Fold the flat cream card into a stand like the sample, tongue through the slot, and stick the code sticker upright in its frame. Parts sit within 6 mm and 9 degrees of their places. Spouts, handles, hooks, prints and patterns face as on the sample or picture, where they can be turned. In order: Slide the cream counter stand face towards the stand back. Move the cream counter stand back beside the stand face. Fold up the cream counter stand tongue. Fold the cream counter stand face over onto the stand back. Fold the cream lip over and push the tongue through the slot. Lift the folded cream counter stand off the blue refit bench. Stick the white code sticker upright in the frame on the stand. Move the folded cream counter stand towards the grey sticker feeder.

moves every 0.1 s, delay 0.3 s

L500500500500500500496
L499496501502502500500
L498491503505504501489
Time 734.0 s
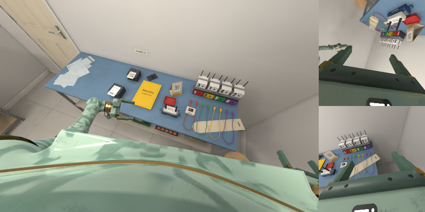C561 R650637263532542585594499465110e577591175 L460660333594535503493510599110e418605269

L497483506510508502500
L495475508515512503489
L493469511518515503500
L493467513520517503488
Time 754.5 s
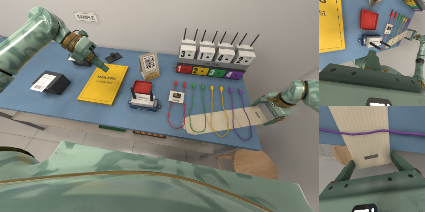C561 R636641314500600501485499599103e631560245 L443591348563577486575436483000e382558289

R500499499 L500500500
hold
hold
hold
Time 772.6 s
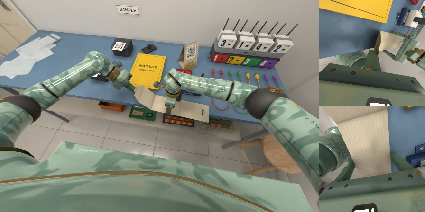C561 R516641329500600502523498597103e576570291 L473622340562577486575436483000e395577290

L516493496
R500500500 L504498499500500499500
L490503502500500497500
L478508505499500495500
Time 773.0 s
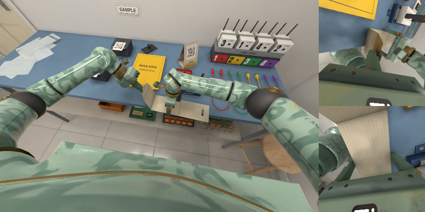C561 R516641329499600502523498597103e576569291 L482616338563577486575436483000e398576293

L472512506498500494500
L470514507498500493500
L469514507499500493500
L469514507499500494500
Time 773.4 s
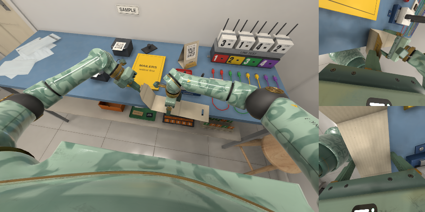C561 R516641329500600502523498597103e576570291 L477618339566573485572432484000e396577291

L470511506498500494515
L478499504498500492500
L488486502498500491510
L499483500499500494500
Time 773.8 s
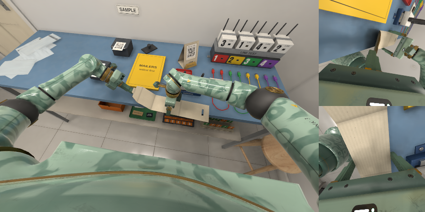C561 R516641329500600502523498597103e576569291 L464624342573566483565425485000e393578287

L507487499499500497500
L507493498
hold
hold
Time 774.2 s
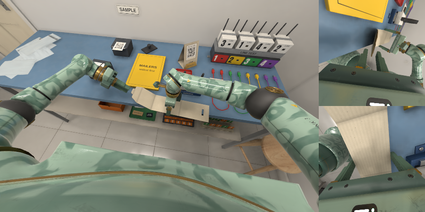C561 R516641330500600502523498597103e576569291 L461619343579558482557418487025e392577286

hold
hold
L505503501500500498500
L509507502500500496497
L511509501
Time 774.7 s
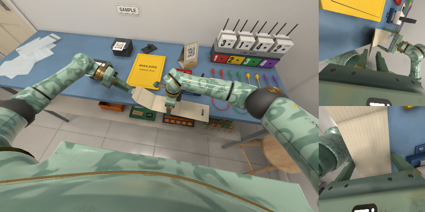C561 R516641329500600502523498597103e576569291 L461619343580558482556418488025e392577286

L509507499500500499497
L506504498
L502501499500500500497
hold
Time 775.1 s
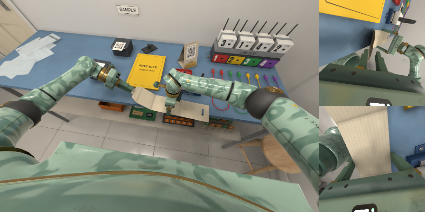C561 R516641329500600502523498597103e576569291 L465622343582555481553416488019e394579286

L500499500500500500497
hold
L500499500500500500497
hold
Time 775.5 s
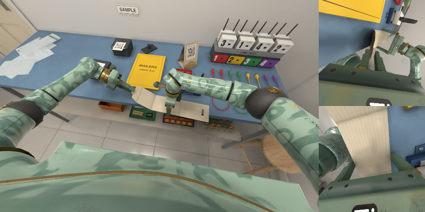C561 R516641329500600502523498597103e576569291 L466622343582555481553416488013e395580287

L500500499500500500497
hold
L500500500500500500497
L500499500
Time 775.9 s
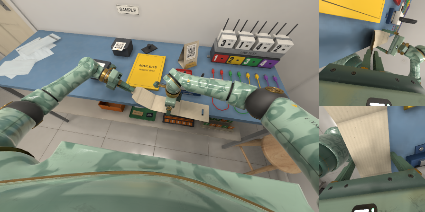C561 R516641329500600502523498597103e576569291 L466622343582555481553416488002e395580287

hold
hold
hold
L499502500501500504500
L498505500503500509500
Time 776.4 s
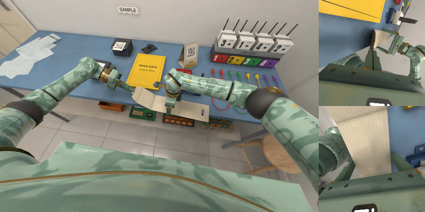C561 R516641329499600502523498597103e576569291 L466622343582555481553416488001e395580287

L496507501504499515500
L496509501504499518500
L496510501504500519500
L496511501505500519500
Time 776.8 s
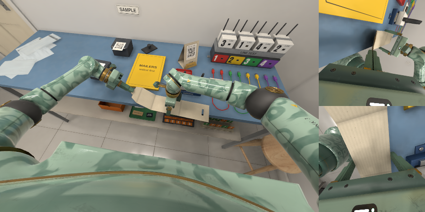C561 R516641330500600502523498597103e576569291 L465624343577562483560421486001e395579287

L497511500505500520500
L498511500505500520500
L499511500505500520500
L499512500504500519500
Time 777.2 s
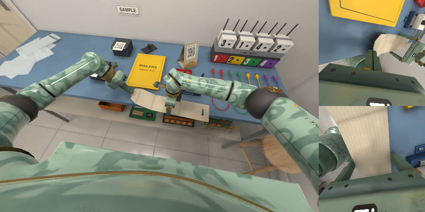C561 R516641329500600502523498597103e576569291 L463628344557581487579442481001e394576289

L500512500504500519500
L500512499504500519500
L501512499504500518500
L502512499504500517500
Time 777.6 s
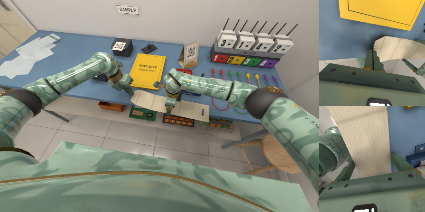C561 R516641329500600502523498597103e576569291 L462633344531595493592468479001e396574293

L503509499503500513500
L504505499502500508500
L506502498
L508501497e507505500
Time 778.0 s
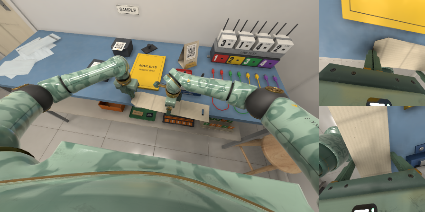C561 R516641329500600502523498597103e576569291 L462638344505600500597495478001e403574298

L508500497499500499500e505505499
L507500497499500498512
L506500497499500498500
hold
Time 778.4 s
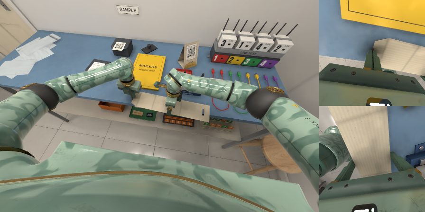C561 R517641330500600502523498597103e577569291 L463639344499600501597501478001e406575300

hold
L502500498
L504500498
L505501498
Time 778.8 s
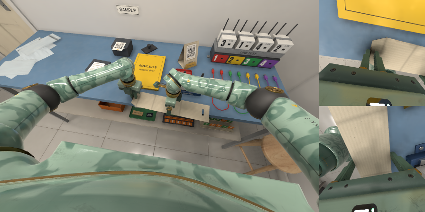C561 R516641330500600502523498597103e576569292 L464639344499600501597501478013e407576300

L506502498
L505503497
L503504498
L502504498
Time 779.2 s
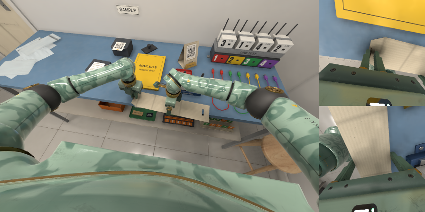C561 R516641330500600502523498597103e576569291 L465639343500600501597500478013e407576300

L501503499
hold
hold
R498500500500500500490 L502494499
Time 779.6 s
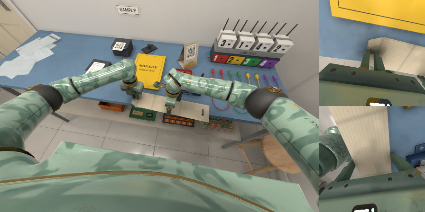C561 R516641330500600502523498597103e576569292 L466640343500600501597500478013e408577300

R498500500500500500490 L503486498
R499500500500500501490 L503479499500500498500
R500500499500500501510 L504475499499500497500
L508471499498500492500
L513470497497500487496
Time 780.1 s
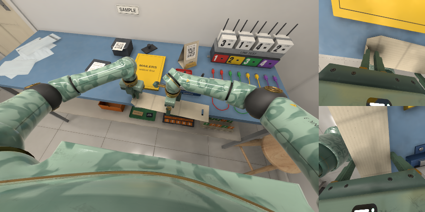C561 R516641330500600502523498597102e576569292 L467636342500600500597500477013e408576301

L518476497496500484500
R500498500 L524486497495500482493
R500491500499500500500 L527493496495500481500
R500483499499500500492 L529497496496500481500
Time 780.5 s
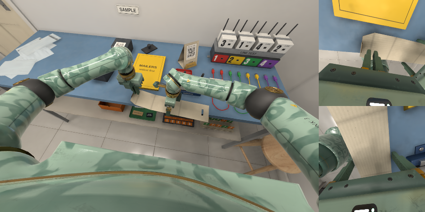C561 R516641330500600502523498597110e576569291 L471625342514599498596486478008e405572301

R505479497499500502500 L530502496496500482500
R512480495500500505472 L532508495496500482500
R520487492501500508500 L530515495497500485500
R526492490502500510466 L527520495498500488500
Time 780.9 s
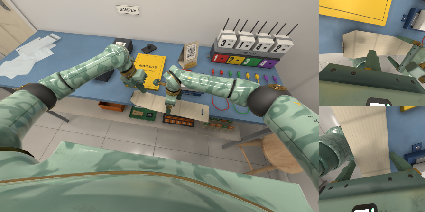C561 R516637329499600501523499597102e577568292 L483622341540591491589459479000e405575299

R533494486502500512500 L524522495498500491500
R539493484503500515464 L522521496498499492500
R543495483503500516500 L516517497499499495500
R544497483504500516490 L510512498500500497500
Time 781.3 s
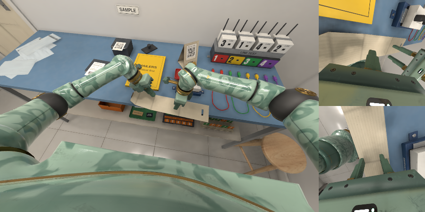C561 R525632326487599503523500597040e590567288 L494629339557581487579441481000e410583296

R544501482504500516500 L505509499
R544505481503500516500 L503509499
R544509481503500515500 L502510499
R544512481503500514500 L502509499
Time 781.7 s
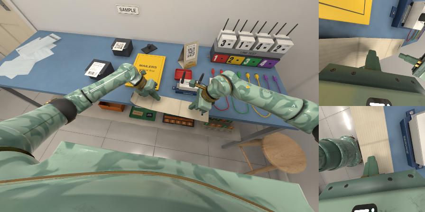C561 R543630319465593509524500597000e613568270 L500636338563577486575436482000e416588294

R543513482503500514500 L501505499
R540512483503500513500
R532509487503500510500
R522506491502500507500
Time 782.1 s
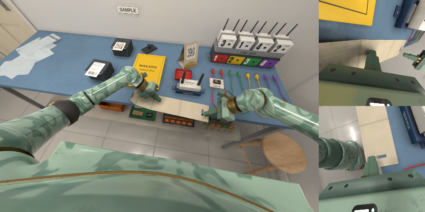C561 R564634311444582513523500597000e629566244 L501639338563576486574436482000e418590293

R511503495
R503501499500500502500
hold
R499500500
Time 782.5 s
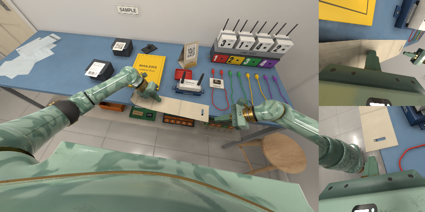C561 R574637306436575516524500597000e631565236 L501639338563577486574436482000e418590293

hold
hold
R497507501
R493514502
R489516503
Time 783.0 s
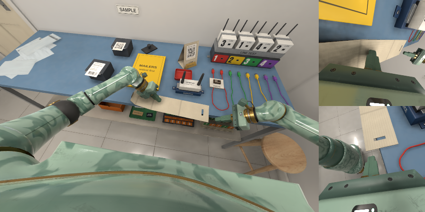C561 R574637307435574516524500597000e631565236 L501639338563577486574436482000e418590293

R487513504
R486507505
R485499504
R488488503
